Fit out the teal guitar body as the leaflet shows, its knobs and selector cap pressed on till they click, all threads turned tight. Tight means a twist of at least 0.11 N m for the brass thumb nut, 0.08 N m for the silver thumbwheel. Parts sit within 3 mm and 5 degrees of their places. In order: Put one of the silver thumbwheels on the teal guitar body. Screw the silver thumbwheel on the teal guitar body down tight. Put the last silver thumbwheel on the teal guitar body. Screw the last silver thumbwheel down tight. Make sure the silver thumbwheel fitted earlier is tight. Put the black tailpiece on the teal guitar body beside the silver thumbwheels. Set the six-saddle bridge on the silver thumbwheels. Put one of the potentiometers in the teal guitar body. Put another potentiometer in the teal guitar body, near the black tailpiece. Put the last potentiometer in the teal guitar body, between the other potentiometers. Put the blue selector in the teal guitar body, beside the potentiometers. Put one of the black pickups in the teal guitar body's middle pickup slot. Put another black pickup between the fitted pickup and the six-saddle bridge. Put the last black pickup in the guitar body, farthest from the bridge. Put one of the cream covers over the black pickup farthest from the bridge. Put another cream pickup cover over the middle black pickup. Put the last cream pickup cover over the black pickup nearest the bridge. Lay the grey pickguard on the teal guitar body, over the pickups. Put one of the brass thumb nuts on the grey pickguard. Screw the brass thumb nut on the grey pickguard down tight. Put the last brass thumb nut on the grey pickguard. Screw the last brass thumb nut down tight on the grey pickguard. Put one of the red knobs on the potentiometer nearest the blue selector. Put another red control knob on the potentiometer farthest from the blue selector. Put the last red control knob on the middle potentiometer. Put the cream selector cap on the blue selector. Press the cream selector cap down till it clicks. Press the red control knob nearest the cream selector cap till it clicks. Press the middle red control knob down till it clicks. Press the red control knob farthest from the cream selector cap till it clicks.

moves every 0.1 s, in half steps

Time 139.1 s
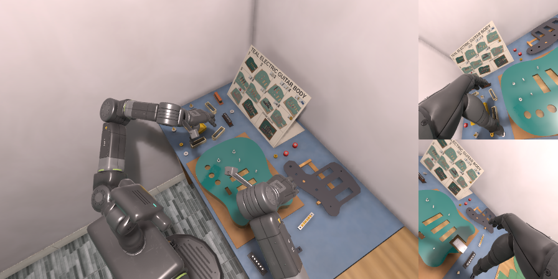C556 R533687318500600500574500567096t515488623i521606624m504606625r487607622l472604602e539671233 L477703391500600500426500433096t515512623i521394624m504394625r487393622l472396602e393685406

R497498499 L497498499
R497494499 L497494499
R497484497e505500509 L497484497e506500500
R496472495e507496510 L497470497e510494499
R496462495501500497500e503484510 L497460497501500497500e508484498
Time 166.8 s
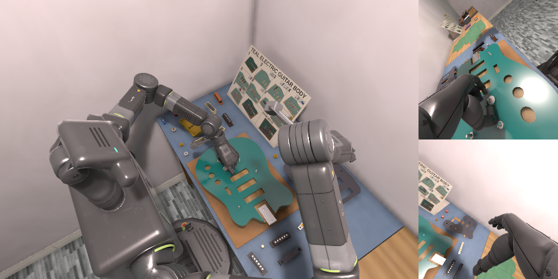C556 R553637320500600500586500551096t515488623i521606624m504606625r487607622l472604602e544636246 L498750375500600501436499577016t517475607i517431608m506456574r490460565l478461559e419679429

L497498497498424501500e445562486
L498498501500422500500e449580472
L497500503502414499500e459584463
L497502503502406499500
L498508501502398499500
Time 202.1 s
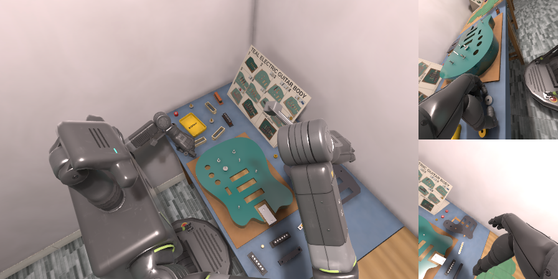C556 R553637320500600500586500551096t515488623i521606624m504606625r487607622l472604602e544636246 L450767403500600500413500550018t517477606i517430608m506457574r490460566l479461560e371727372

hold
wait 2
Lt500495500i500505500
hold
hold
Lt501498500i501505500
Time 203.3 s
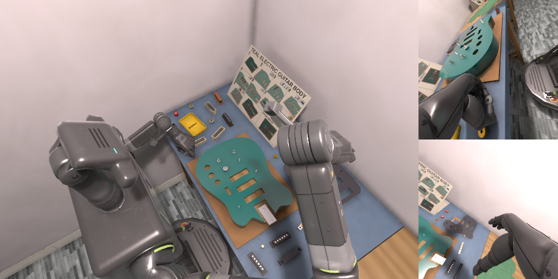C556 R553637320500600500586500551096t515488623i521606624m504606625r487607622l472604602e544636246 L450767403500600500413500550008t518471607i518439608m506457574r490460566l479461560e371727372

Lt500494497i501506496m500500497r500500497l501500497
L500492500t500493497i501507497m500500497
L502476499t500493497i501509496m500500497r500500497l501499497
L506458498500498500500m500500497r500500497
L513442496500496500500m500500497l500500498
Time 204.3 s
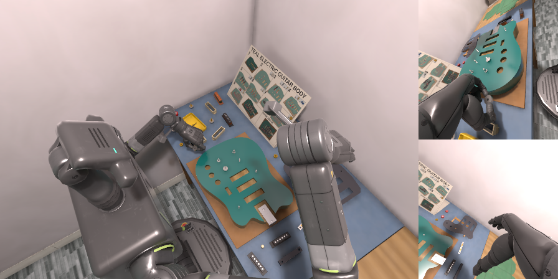C556 R553636320500600500586500551096t515488623i521606624m504606625r487607622l472604602e544636246 L467748398500600499405500531007t518469606i518438608m507457565r490459558l479460553e383731376

L609474467501462497500m500499498r500499498l500499498e598530484
L611482467499460498500e601526474
L609486465499460498500e600518472
L605492467500462500500m500499499r499499499l500499499e584504492
L597498469502464499500e565494519
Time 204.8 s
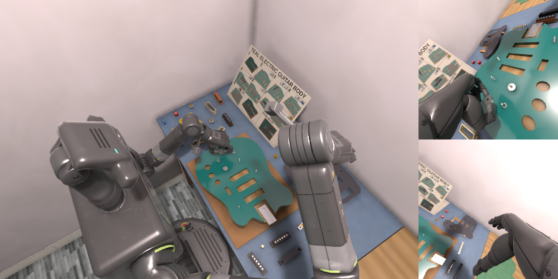C556 R553637320500600500586500551096t515488623i521606624m504606625r487607622l472604602e544636246 L496743389501600499400500496007t518469606i518438608m507456563r490458556l478459551e409736372

L584502475501468497500e551488530
L567506481499474498500e543490518
L546508485499482498500e530492509
L528512489499488498500e515496508
L511512496e502498508
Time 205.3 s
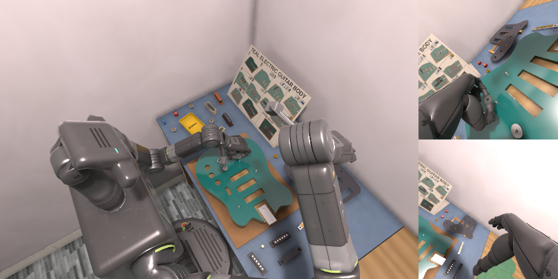C556 R553637320500600500586500551096t515488623i521606624m504606625r487607622l472604602e544636246 L512745384501600500403501476007t518469606i518438608m507455563r490458556l478458551e420734377

hold
L498500501502500499500
hold
hold
L496502501
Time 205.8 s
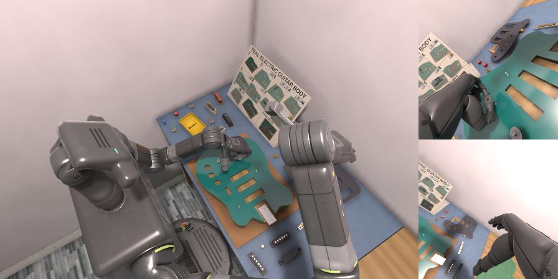C556 R553637320500600500586500551096t515488623i521606624m504606625r487607622l472604602e544636246 L513746384501600501403502474007t518469606i518438608m507455563r490458556l478458551e419733377

L496506501
L496508501
L496508501
L498506501
L498504501
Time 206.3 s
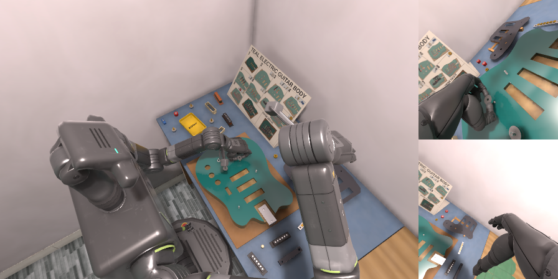C556 R553637320500600500586500551096t515488623i521606624m504606625r487607622l472604602e544636246 L513748385501600501403502474007t518469606i518438608m507455563r490458556l478458551e418734377

L497504499
L498504501
hold
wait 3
L497498499
L496498499
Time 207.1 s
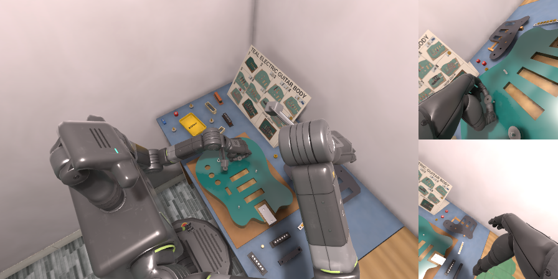C556 R553637320500600500586500551096t515488623i521606624m504606625r487607622l472604602e544636246 L513749385502600501403502474007t518469606i518438608m507455563r490458556l478458551e418734377

hold
hold
L496504501i502511494r500499500
L496512501t499493497
L496516501
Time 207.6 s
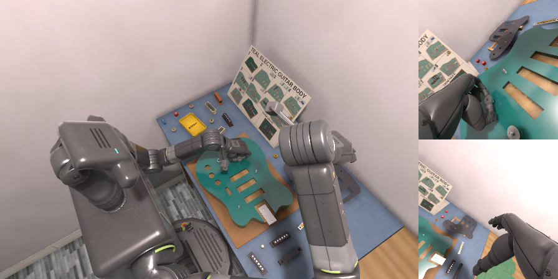C556 R553637320500600500586500551096t515488623i521606624m504606625r487607622l472604602e544636246 L513750385502600501403502474007t518469606i518438608m507455563r490457556l478458551e417734376

L496514501
L496512501
L496508501
L496506501
L496504501500502500500
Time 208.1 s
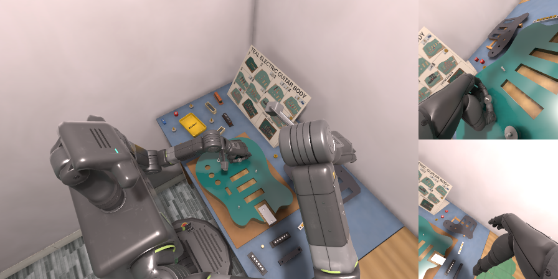C556 R553637320500600500586500551096t515488623i521606624m504606625r487607622l472604602e544636246 L513753385502600501403502474007t517469606i518438608m507455563r490457556l478458551e416734376

L496500499500512500500
L496500499500524500500
L496500501500546500500
L498500501500568500500
L497500499500584500500
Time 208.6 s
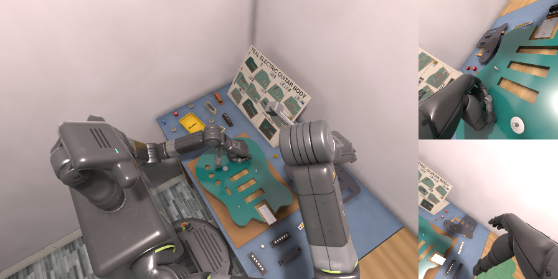C556 R553637320500600500586500551096t515488623i521606624m504606625r487607622l472604602e544636246 L513754384501600501400501506007t517469606i518438608m507455563r490457556l478458551e415731385

L497500499498594501500
L497500499498598501500e538458559
L496500499500598500500
L496500499499598498500
L496500499498600501500
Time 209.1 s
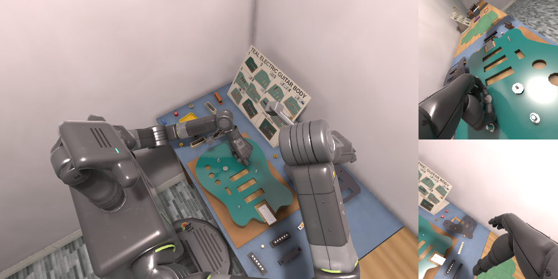C556 R553637320500600500586500551096t515488623i521606624m504606625r487607622l472604602e544636246 L514754384501600499441501581007t517469606i518438608m507455563r490457556l478458551e426719400

L496500499498600501500
L496500499500598500500
L496500499500598500500
L496500499500596500500e584446494
L496500499498582501500e568442502
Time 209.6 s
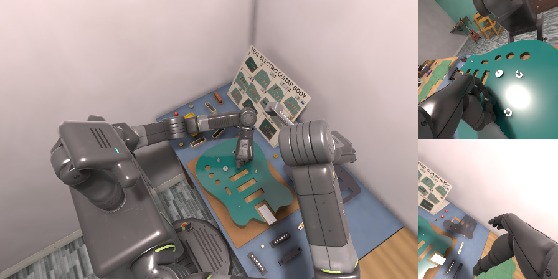C556 R553637320500600500586500551096t515488623i521606624m504606625r487607622l472604602e544636246 L514754383500600498527502596007t517469606i518438608m507455563r490457556l478458551e448707401

L496500501500562500500e552448505
L496500501500534500500
L497500503500512500500
hold
hold
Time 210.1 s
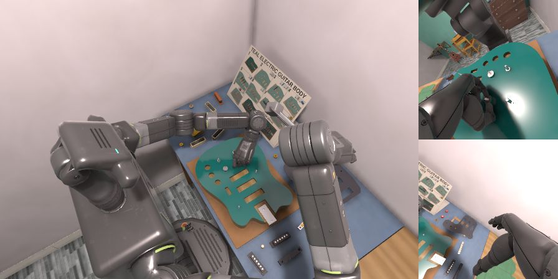C556 R553637320500600500586500551096t515488623i521606624m504606625r487607622l472604602e544636246 L514754383499600498554502584007t517469606i518438608m507455563r490457556l478458551e455700402

Lt501495498i502509496
Lt500498499i500503499e500494506
L497500503500496500500t500501500i500499500
L497500503500494500500t500502500e497492509
L496498501500490500500t500503500i500498500
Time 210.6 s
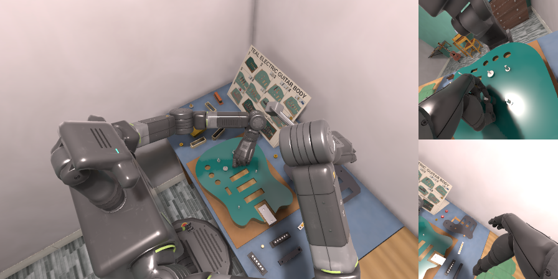C556 R553637320500600500586500551096t515488623i521606624m504606625r487607622l472604602e544636246 L514754383499600498553502585008t516469606i518437608m507455563r490457556l478458551e455699403

L498496501502484499500t500503500i500498500
L498492501500468500500t499505500i499495499m500501502r500501501l500501501
L497488499499450498500t500503500i499495499m500501505r500500503
L498484501502420499500i500497499m500502507r500501504l501502505
L498482501504396499500t501500500i500499500m500501507r500503504l501501504
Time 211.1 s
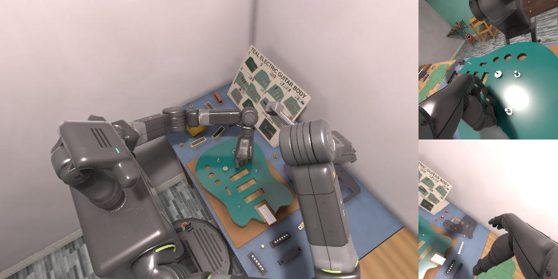C556 R553637320500600500586500551096t515488623i521606624m504606625r487607622l472604602e544636246 L514752383500600499525502597016t516475606i517431608m507456566r490458558l478459551e445702408

L499486503502388499500m500500506r500502506l501502506e399526532
L497492503502386499500
L498496501500388500500m500500503r500500504l500501504
L498496501499392498500
L498496501499392498500r500500502
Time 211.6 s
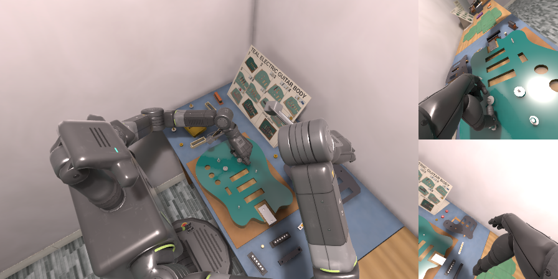C556 R553637320500600500586500551096t515488623i521606624m504606625r487607622l472604602e544636246 L513750385499600500423499564016t517475606i517431608m507457574r490460565l478461559e421708413

L497498499500394500500e456538474
L497498499500392500500
L497498499500388500500
L497500499502384499500
L497504499502382499500
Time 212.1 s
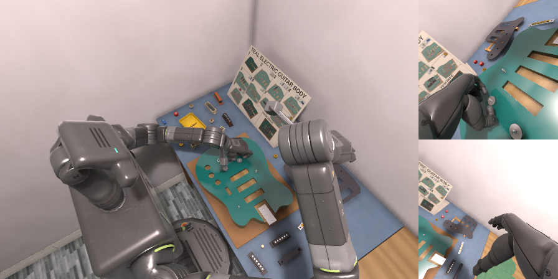C556 R553637320500600500586500551096t515488623i521606624m504606625r487607622l472604602e544636246 L513750385500600499405500469016t517475606i517431608m507457574r490460566l478461560e417721401

L495508497503384501500
L495514497501382502500
L496516495501396502500
L496512495501422504500
L497506497501452504500
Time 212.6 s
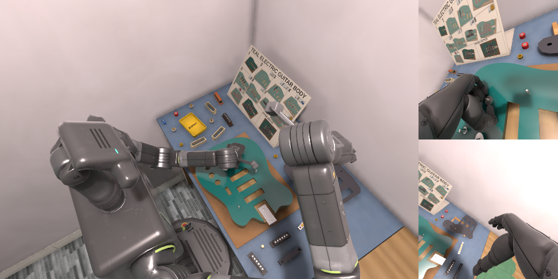C556 R553637320500600500586500551096t515488623i521606624m504606625r487607622l472604602e544636246 L512753384501600500470500405016t517475606i517431608m507457574r490460566l478461560e431731377

L497502499
hold
hold
L496500499500500500500
Lt501495500i501505500
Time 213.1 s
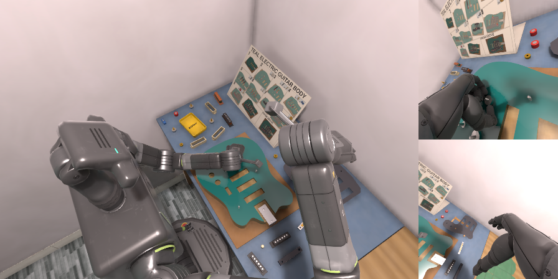C556 R553637320500600500586500551096t515488623i521606624m504606625r487607622l472604602e544636246 L512754384500600500478500402016t517475606i517431608m507457574r490460566l478461560e433731375

L497498499500502500500
Li500505500
L498498501500506500500t500502500i500505500
L499498503500510500500i500505500
L498498501500518500500t500501499i500501499
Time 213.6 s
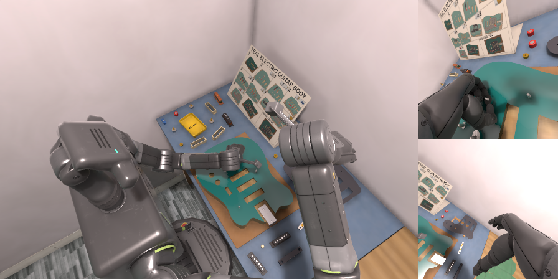C556 R553637320500600500586500551096t515488623i521606624m504606625r487607622l472604602e544636246 L512754384500600500474500403010t518473607i518438608m507457574r490460566l478461560e432731376

L498498501500534500500t500497498i501503498m500500498r500500498l501499499e475496533
L498500501500552500500m500500497r500500497l501499497
L501498502500580500500t500496499i501504498m500500497
L500498500497602499500m500500497r500500497
L498498501497612499500t500496499i501504498m500500497r500500497l501500498e437456600
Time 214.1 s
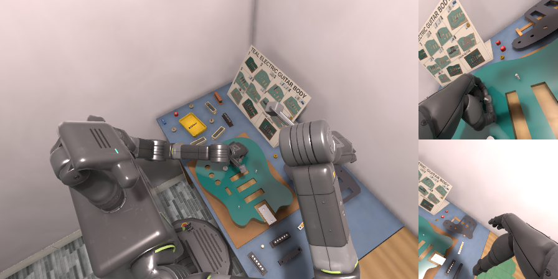C556 R553637320500600500586500551096t515488623i521606624m504606625r487607622l472604602e544636246 L513754384499600500424500435007t518470605i518438607m507457571r490460563l479460557e421728390

L498498501497614499500t500496498i501506497m500500497l501500498
L500498500500614500500t500496498i501507497m500500497r500500497l500500498
L500498500499612498500t499495498i501508496m500500497l500500498
L500498500497606499500m500500497r500499497l500500498
L499498498498602501500m500500497l500499498
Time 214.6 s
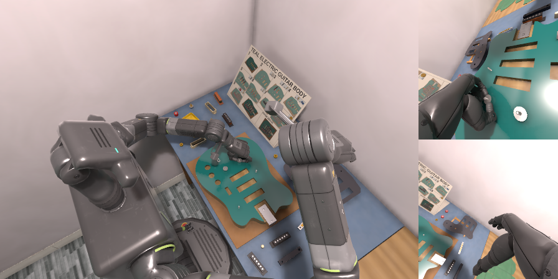C556 R553637320500600500586500551096t515488623i521606624m504606625r487607622l472604602e544636246 L513754384499600501405499532007t518469606i518437607m507457566r490460559l479460554e416711412

L499498498498600501500m500500497r500499498l500499498
L499498498498604501500m500499498r500499498
L499498498497608499500
L499498496499610498500m500499499r500499499l500499499
L497498497500614500500
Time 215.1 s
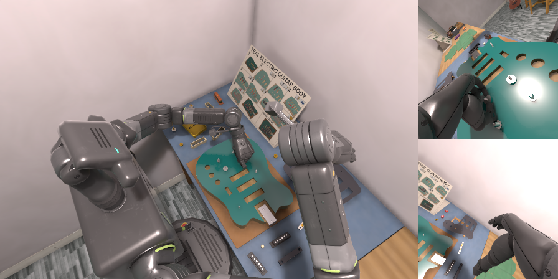C556 R553637320500600500586500551096t515488623i521606624m504606625r487607622l472604602e544636246 L514754384500600500462500593007t518469606i518437607m507456563r490459557l478459552e434703413

L496498495500616500500e606460470
L496498495500616500500i502509496m500499500r499499499
L494498495500616500500
L495498497500604500500
L495498497500582500500e555468470
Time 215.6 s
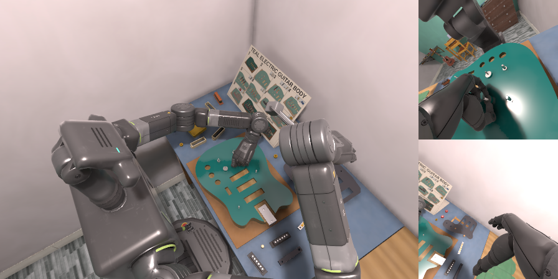C556 R553637320500600500586500551096t515488623i521606624m504606625r487607622l472604602e544636246 L513754383500600500568500573008t517469606i518438608m507455563r490457556l478458551e458694403

L496498499500554500500
L496498499500524500500
hold
Le503494501
hold
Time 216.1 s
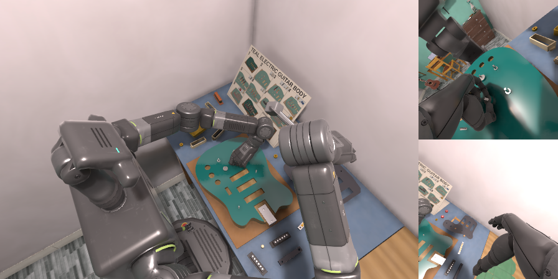C556 R553637320500600500586500551096t515488623i521606624m504606625r487607622l472604602e544636246 L513754383499600500584501554008t518469606i519438608m507455563r490457556l478458551e463691401

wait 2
Lt500497498i500504497
Lt500499500i500501500
Lt500501500i500499500
L496498499502496499500t500502500i500498500
L496498499502492499500t500503500i500497500
L498498501499484498500t500503500i500497500
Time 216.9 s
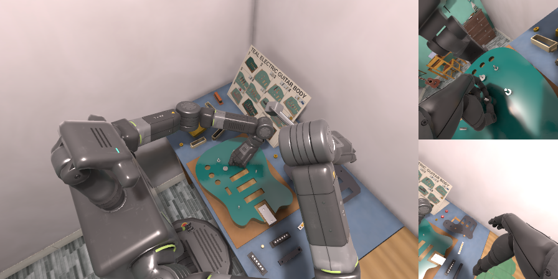C556 R553637320500600500586500551096t515488623i521606624m504606625r487607622l472604602e544636246 L513754383499600500583500556011t518471607i518436608m507455563r490457556l478458551e463691402

L498494501499468498500t499505500i499495500m500501504r500502502l500501501
L498490501500448500500m500502507r500502506l501502505
L499486503500424500500t499501500m500502507r500500505l500501504
L501484502499404498500t500499500m500500506r500501504l501501506e430516550
L499486504499394498500m500500505r500500502l501501504
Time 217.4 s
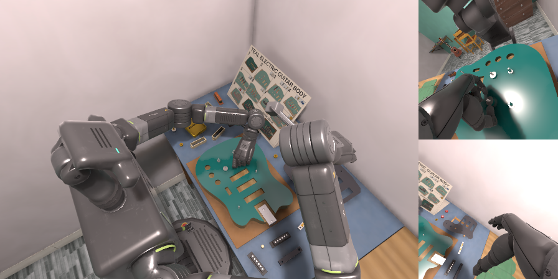C556 R553637320500600500586500551096t515488623i521606624m504606625r487607622l472604602e544636246 L514751383500600500540500592016t517475607i517431608m507457571r490459561l478460556e452694409

L499490504500390500500r500500502
L499494503500390500500r500500502
L498496501499392498500r500500502l500500501
L496498501499394498500r500500502l500500501
L498498501499396498500r500500502e421520508
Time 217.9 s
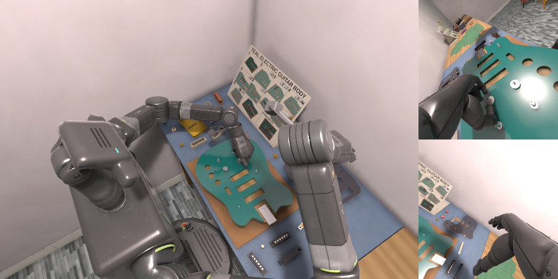C556 R553637320500600500586500551096t515488623i521606624m504606625r487607622l472604602e544636246 L513750384499600500444499583015t517474607i517431608m507457574r490459564l479461559e427699419

L497498499499398498500e433552479
L497498499499396498500e445584446
L496500501500394500500e464588432
L496498501503390501500
L498500501503390501500
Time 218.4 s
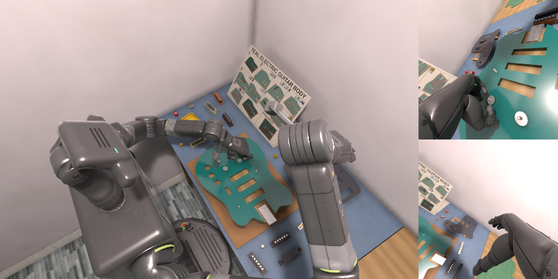C556 R553637320500600500586500551096t515488623i521606624m504606625r487607622l472604602e544636246 L513750385499600499400499501015t517474607i517431608m507457574r490460566l479461560e415716407

L497504499502390499500
L496510499502392499500
L495514497501392502500
L496514495501408502500
L496512493503428501500
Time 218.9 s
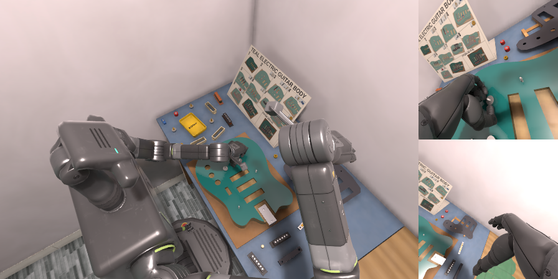C556 R553637320500600500586500551096t515488623i521606624m504606625r487607622l472604602e544636246 L512753385501600499442500419015t517474607i517431608m507457574r490460566l479461560e425729385

L497506497503460503500
L497502499501484502500
hold
hold
Lt500499500i500502500
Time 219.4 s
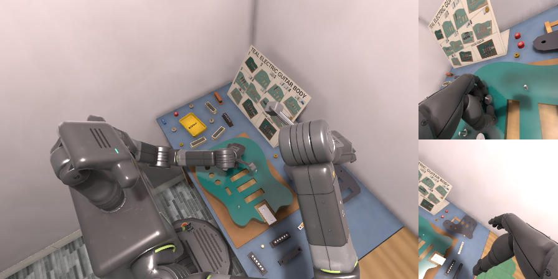C556 R553637320500600500586500551096t515488623i521606624m504606625r487607622l472604602e544636246 L512754384500600500458500409015t517474607i517431608m507457574r490460566l479461560e428731380

L499498498501502502500t501495500i501505500
L499498498500504500500
L498498501500506500500i500505500
L496498501500510500500t500499500i500505500
L498498501500518500500t499503500i500505500
